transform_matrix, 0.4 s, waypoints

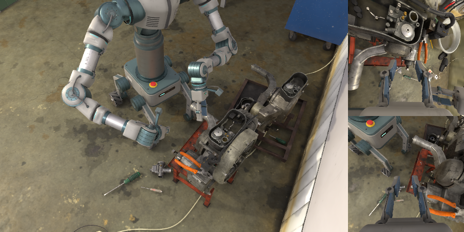R 457 -228 524, -34 59 -73, 80 60 11, 29. L 529 -58 567, 48 -19 -86, 35 -86 38, 47. Base. Camera 1030 -595 1575, -47 35 -81, 60 80 0
right matrix: -0.498 0.796 -0.344 0.457 0.546 0.596 0.589 -0.228 0.674 0.106 -0.731 0.524; gripper: 0.029
left matrix: 0.805 0.348 0.480 0.529 0.481 -0.857 -0.186 -0.058 0.346 0.380 -0.857 0.567; gripper: 0.047
base: 0.000 0.000 0.000

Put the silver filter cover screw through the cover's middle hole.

right matrix: -0.498 0.796 -0.344 0.457 0.546 0.596 0.589 -0.228 0.674 0.106 -0.732 0.524
left matrix: 0.620 0.631 0.467 0.481 0.777 -0.575 -0.256 -0.062 0.107 0.522 -0.846 0.540
